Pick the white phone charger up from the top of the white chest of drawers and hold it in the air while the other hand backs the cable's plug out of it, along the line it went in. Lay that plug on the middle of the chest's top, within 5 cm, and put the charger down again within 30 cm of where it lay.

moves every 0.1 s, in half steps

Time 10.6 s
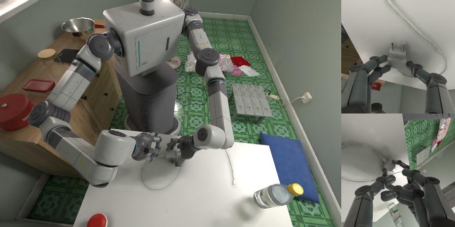C553 R492638317546581537528447580000t500486640i512516646m488479607e387622339 L505664319447584506510513401037t500527644i512470647m488476645e545606410

Lt500510501i500490499m500484501
Li500490499m500483501
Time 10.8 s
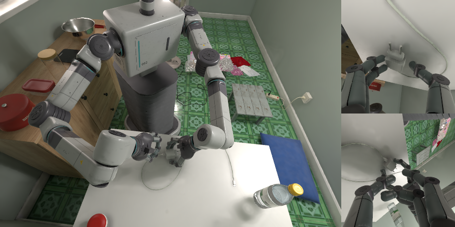C553 R492638317546581537528447580000t500486640i512516646m488479607e387622339 L505664319447585506510513401052t500534645i512464646m488466646e545606410

Lt500505501i500497500m500487500
Lt500502500i500501500m500498500
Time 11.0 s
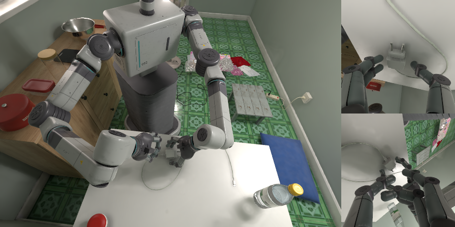C553 R492638317546581537528447580000t500486640i512516646m488479607e387622339 L505664319447585506510513401060t500536646i512461646m488459646e545606410

Li500503500m500504500
hold
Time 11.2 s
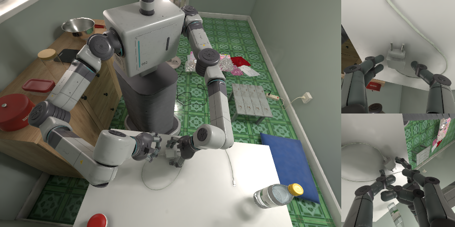C553 R492638317546581537528447580000t500486640i512516646m488479607e387622339 L505664319447585506510513401058t500537645i512463646m488461647e545606410

hold
L501498508499500496500m500502500
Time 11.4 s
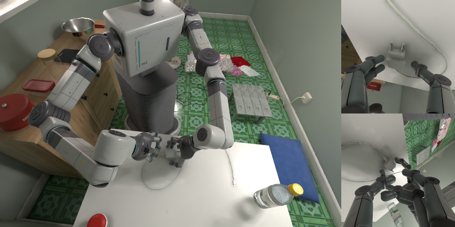C553 R492638317546581537528447580000t500486640i512516646m488479607e387622339 L505664319447585506510513401057t500537645i512463646m488463647e545606410

L499500508496500489500
L498502510491500482500
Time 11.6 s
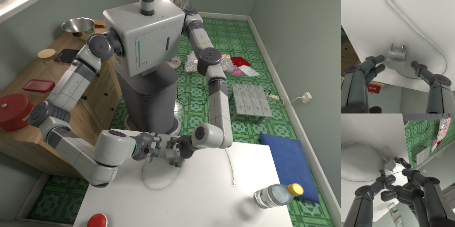C553 R492638317546581537528447580000t500486640i512516646m488479607e387622339 L505664319451587504510511401056t500537645i512463646m488464647e547605410

L498504512488500476500
L500504512488498476500
